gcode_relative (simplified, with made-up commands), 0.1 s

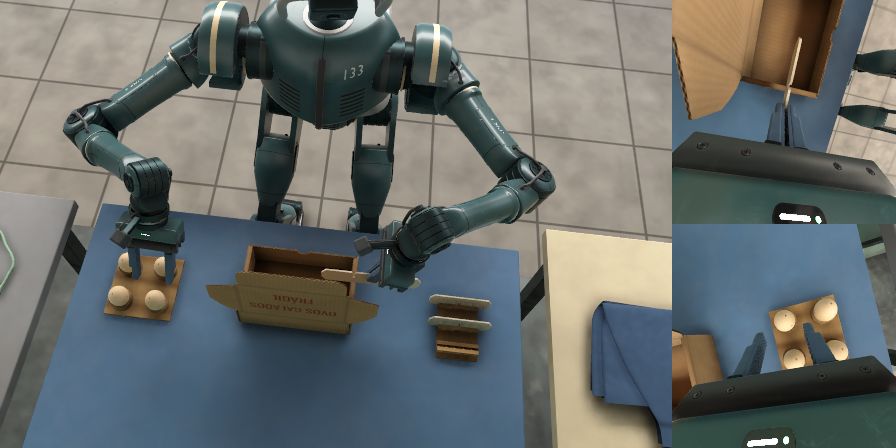R 526 -269 90, 49 -2 -87, -4 -100 0, 53. L 491 143 127, 0 -35 -94, -100 -1 0, 2. Base. Camera 959 85 1189, -47 -2 -88, -11 99 4

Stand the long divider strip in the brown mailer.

T2 G91 G1 X-0.1 Y-22.6 Z-0.5 A0.1 B0.1 C0.2 S4.0
